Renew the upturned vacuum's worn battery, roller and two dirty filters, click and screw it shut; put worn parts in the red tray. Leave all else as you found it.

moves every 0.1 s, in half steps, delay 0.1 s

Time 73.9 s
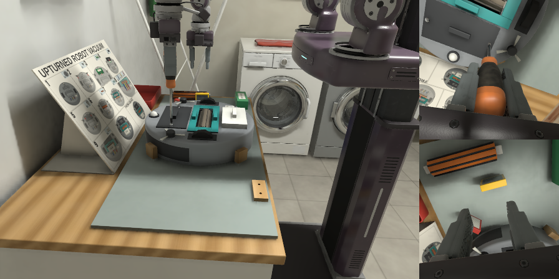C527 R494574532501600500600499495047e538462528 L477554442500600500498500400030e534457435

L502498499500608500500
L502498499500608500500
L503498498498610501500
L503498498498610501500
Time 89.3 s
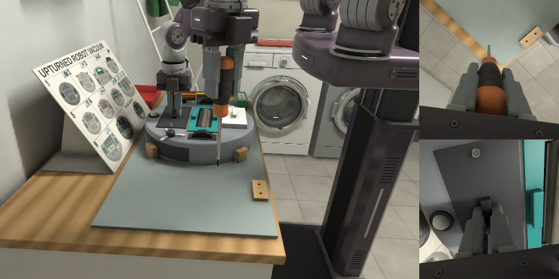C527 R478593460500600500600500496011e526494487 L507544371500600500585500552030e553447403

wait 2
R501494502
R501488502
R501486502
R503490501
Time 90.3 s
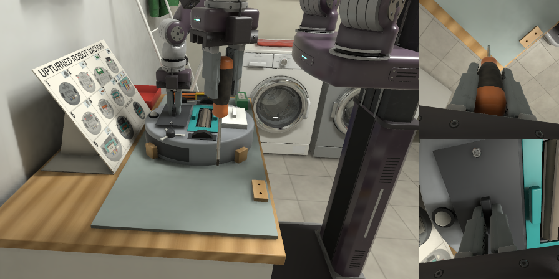C527 R478591459500600500600500496011e527492487 L507544371500600501585500552030e553447403

R511456502
R541448505
R573456506
R594472506
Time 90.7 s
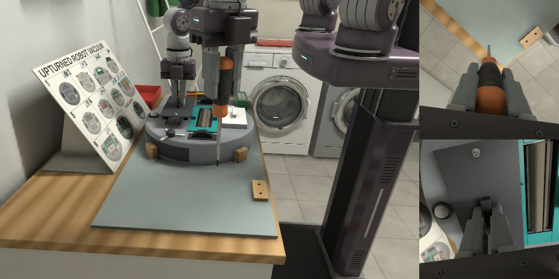C527 R485582460499600500600501496011e532480488 L507544371500600501585499552030e553447403

R599494506
R573516506
R541530505
R518536503
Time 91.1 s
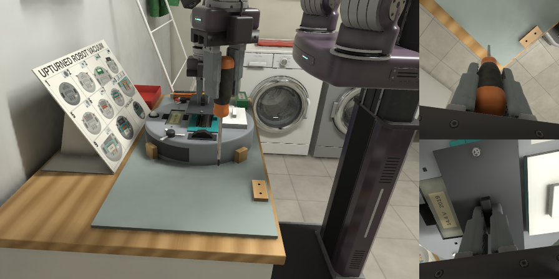C527 R500584461500600500600500496011e538474487 L507544371500600501585500552030e553447403

R506532501
R504518502
hold
hold
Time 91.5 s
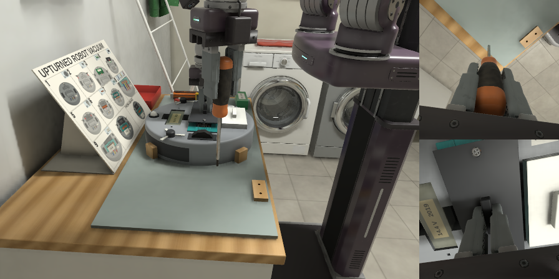C527 R501589461500600500600500496011e537477486 L507544371500600500585500552030e553447403

hold
R501500502500500500521
hold
hold
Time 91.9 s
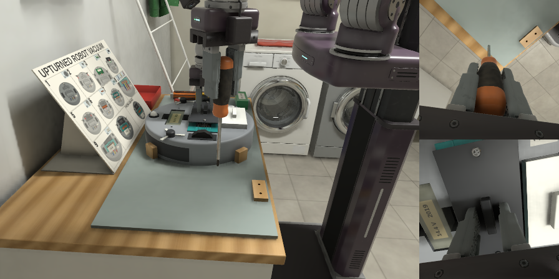C527 R501589461501600500600499496032e537477486 L507544371500600500585500552030e553447403

hold
R501496502
R498480501
R491466501
R462470500
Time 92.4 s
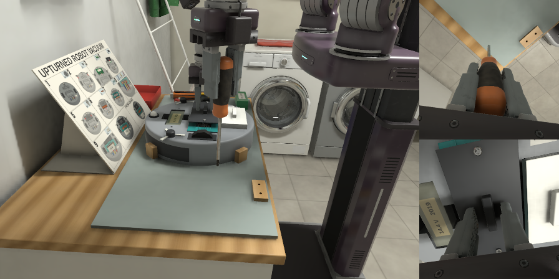C527 R499585461500600500600500496032e538475487 L507544371500600501585500552030e553447403

R431484499
R413498498
R413510498
R436520501
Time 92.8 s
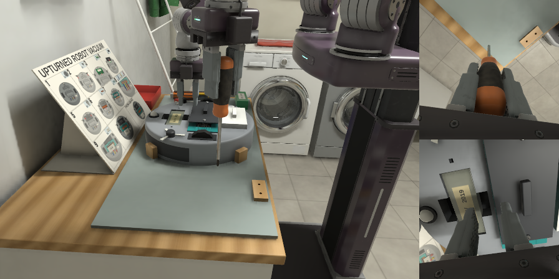C527 R483585460501600500600499496032e530484487 L507544371500600500585500552030e553447403

R462526500499500503519
R484518501
hold
hold
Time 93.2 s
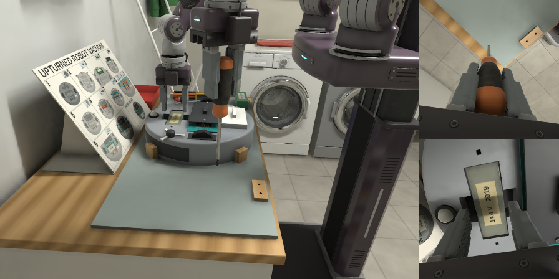C527 R477589460501600500600499496051e527490487 L507544371500600500585500552030e554446403

hold
hold
R503518501
R504538500
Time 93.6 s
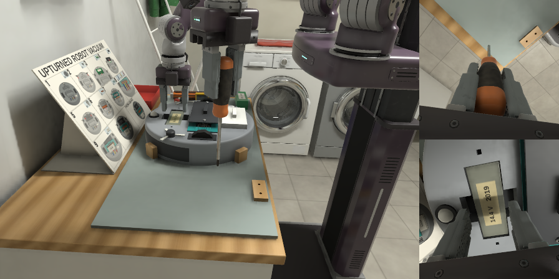C527 R477590459500600500600500496051e527491487 L507544371500600500585500552030e553447403

R503546501
R501542502
R501526502
hold
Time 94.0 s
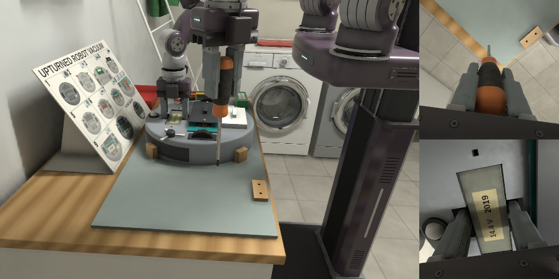C527 R478599459500600500600500496051e526498486 L507544371500600500585500552030e553447403

R503498501
R504498502500500500460
R504498502500500500460
R501498502500500500460
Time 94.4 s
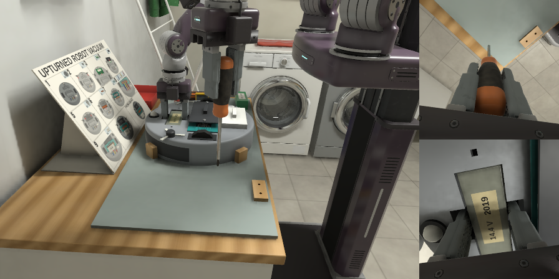C527 R478599459500600500600500496044e526498486 L507544371500600500585500552030e553446403

R501498502500500500490
R501498502500500500490
R501498502500500500490
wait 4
R501472502
R502444503
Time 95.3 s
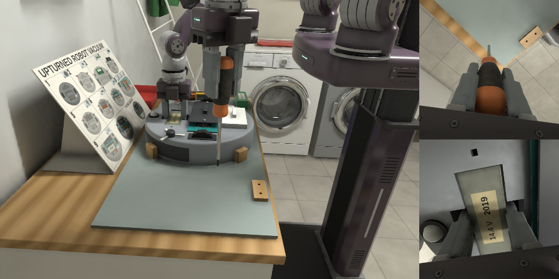C527 R478599459501600500600499496044e526497486 L507544371500600500585500552030e553447403

R502424503
R501418509499504503500
R497420540498520504500
R494428575498540504500
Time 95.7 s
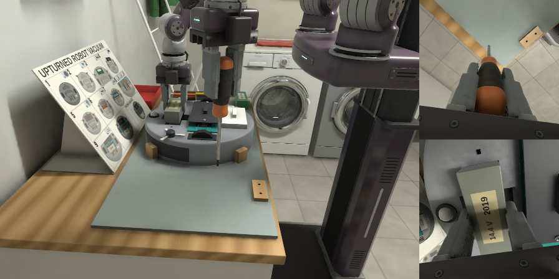C527 R477583460499600500600501493044e528483490 L507544371500600501585499552030e553446403

R490454606496554505500
R488480622497562507500
R486494626497564507500
R486496626497564507500
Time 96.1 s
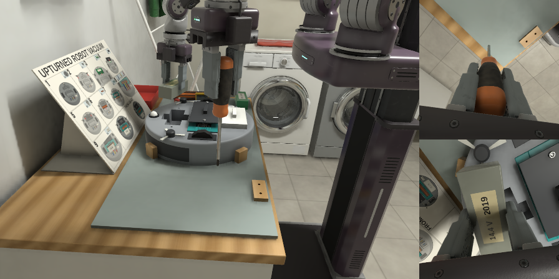C527 R474576483494600498589504454044e529474504 L507544371500600501585500552030e553447403

R487496627497564509500
R485496628497566509500
R479496627495566510500
R474500626496564512500
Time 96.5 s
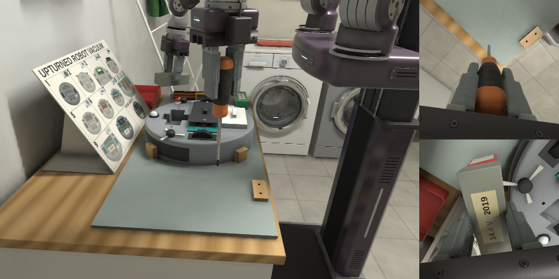C527 R469576509487599498558506418044e529472518 L507544371500600501585500552030e553447403

R456504621495558518500
R440508614496554524500
R422510605497550528500
R411512595497544533500
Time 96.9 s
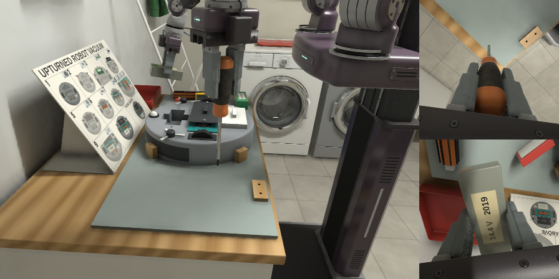C527 R458578533474597502519507402044e525477529 L507544371500600500585500552030e553447403

R406512591497540535500
R410516589496538534500
R419530581494534532500
R434548564496528527500
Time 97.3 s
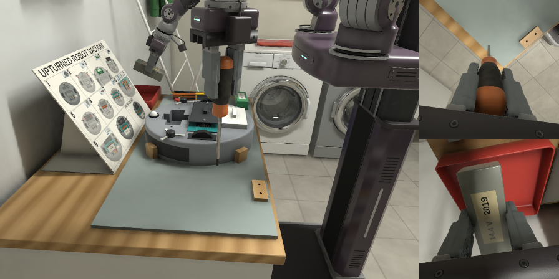C527 R438582551455589508489503401044e520493537 L507544371500600500585500552030e554447403

R462564536499516517500
R488572515
R499560503
R501544502
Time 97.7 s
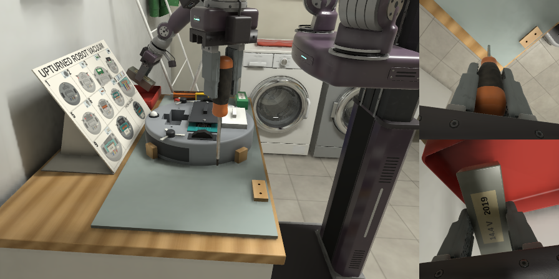C527 R431596557448584512479500402044e518509539 L507544371500600500585500552030e554446403

R500534500
R498532501499500503508
R498542501
R497544502
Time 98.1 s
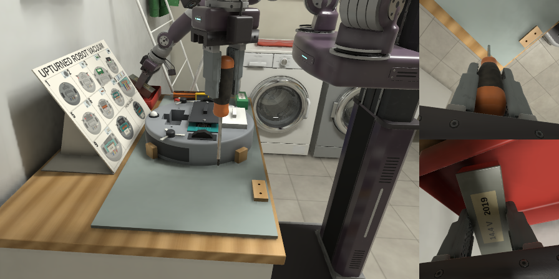C527 R430603557447584511479500402044e518518539 L507544371500600500585500552030e553447403

R497524502
R501508502
R507506500
hold
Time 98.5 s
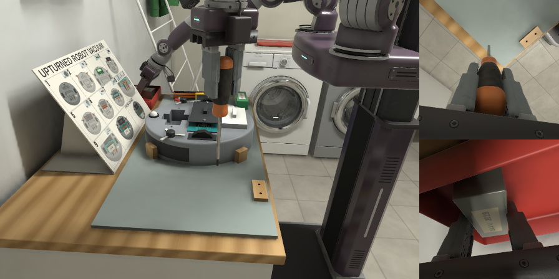C527 R429607557446583512479500402044e518521539 L507544371500600500585500552030e553447403

hold
R504506500499500498511
hold
hold
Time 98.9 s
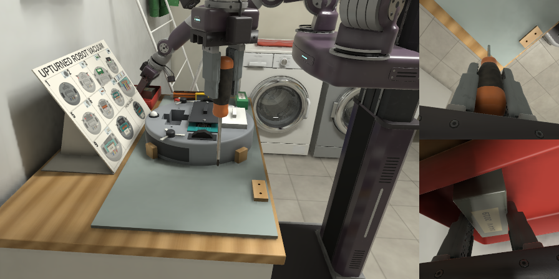C527 R429608557447584511479500402055e518522539 L507544371500600500585500552030e553447403

hold
R507494500
R518474498
R533454493501500497500
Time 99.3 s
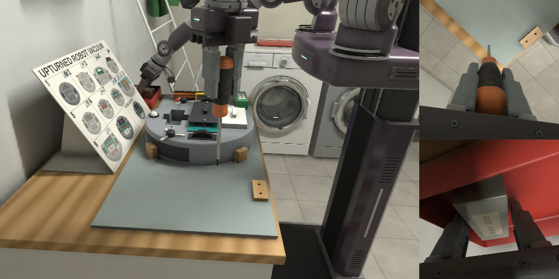C527 R430608557447584511479500402055e518518539 L507544371500600500585500552030e554447403

R556440488497500488500
R578434481494502475500
R597436478488506467500
R610444475483514463500
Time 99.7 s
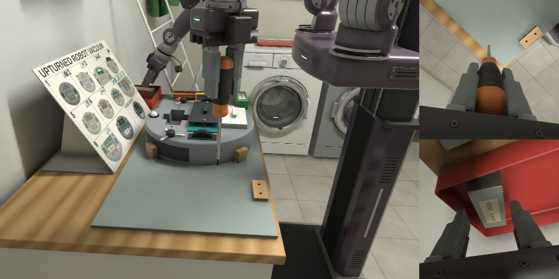C527 R443595554456589510478500402055e521495538 L507544371500600500585499552030e553447403

R619460474480532468500
R624476475478548474511
R625494477478564481500
R624504478480576487500
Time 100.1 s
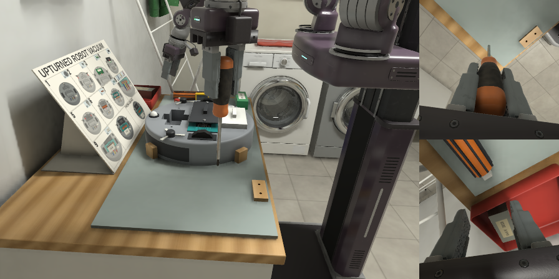C527 R467588550476597505452493413066e528478537 L507544371500600500585499552030e553447403

R621510477481582489500
R621512477482584490500
R621512477485584491500
R622512479486580490500
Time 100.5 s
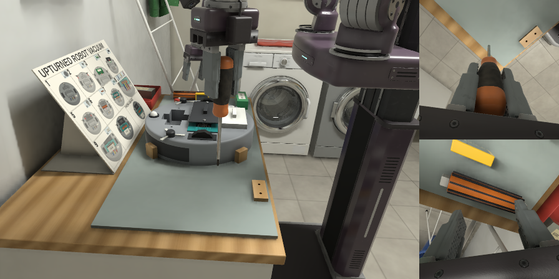C527 R492590546485599504411488456066e536471536 L507544371500600500585500552030e553447403

R622512479489566490500
R624512478491550489500
R622512479494528487500
R617514479497510488500e534500497 Le500498500
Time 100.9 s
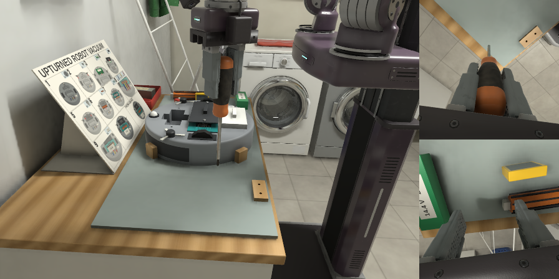C527 R518592542493600502400493499066e542467536 L507544371500600500585500552030e553447403

R597520481498500489500e536512496 Le500496500
R570522486497500492500e528518496 Le500496500
R537514495e513512499
Re503504501
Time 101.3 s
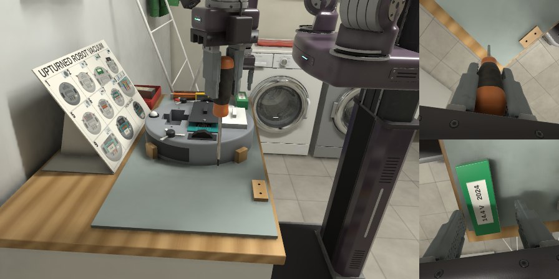C527 R536596538499600500400499501066e548470536 L507544371500600500585500552030e553446403

hold
R503498501
hold
hold
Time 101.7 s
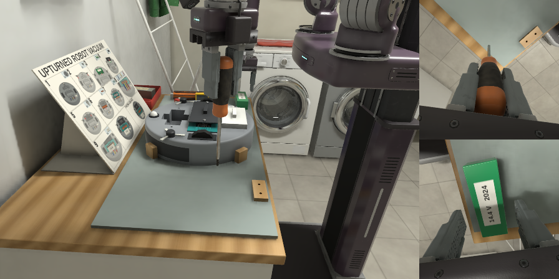C527 R536596539500600500400500501066e548470536 L507544371500600500585500552030e553446403

hold
hold
R500500500
R502502499
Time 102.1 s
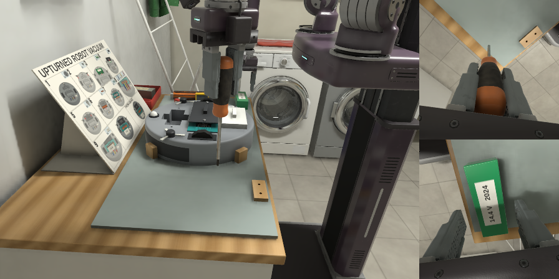C527 R536596538500600500400500501066e548470536 L507544371500600500585500552030e553446403

hold
hold
R501498502
hold
R501508502500498500500
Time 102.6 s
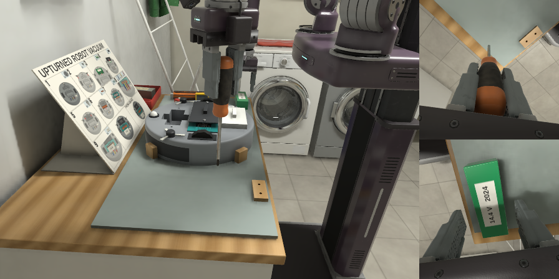C527 R536597538500600500400500501066e547470536 L507544371500600500585500552030e553446403

R502526499
R502540496
R502542499e494542499 Le500498500
R503532501e504534500 Le500496500
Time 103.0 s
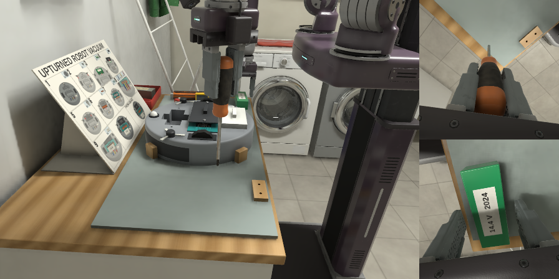C527 R536604538500600500400500500066e545477536 L507544371500600500585500552030e553446403

R503514501
hold
hold
R503498501500500500460
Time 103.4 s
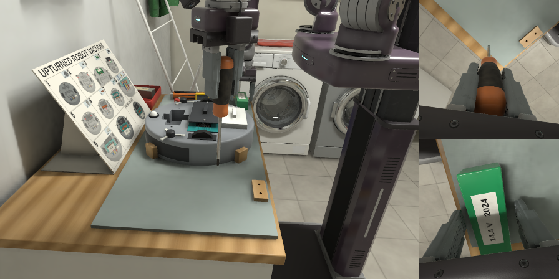C527 R536606538500600500400500500066e545479536 L507544371500600500585500552030e553446403

R503498501500500500460
R501498502500500500460
R501500502500500500490
R501500502500500500490
R503500501500500500490
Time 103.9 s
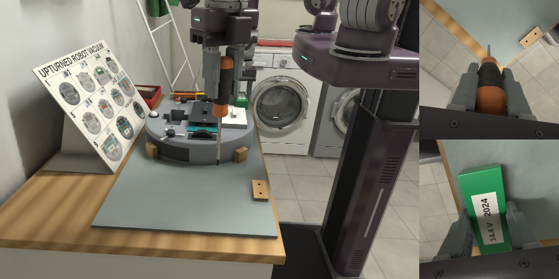C527 R536606538500600500400500500044e545479536 L507544371500600500585500552030e553446403

hold
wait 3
R503472501
R503444501e514446496 Le500502500
R499424498e502426496 Le500504500
